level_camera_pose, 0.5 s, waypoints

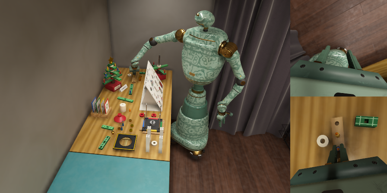R -122 1137 2122, -6 90 42, 99 0 14, 10. L 752 1377 1541, 17 98 -11, -72 4 -70, 54. Base. Camera 1954, 0 56 83, 100 0 0
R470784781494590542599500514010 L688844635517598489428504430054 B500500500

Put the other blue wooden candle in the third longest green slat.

R468775780492590542599500517000
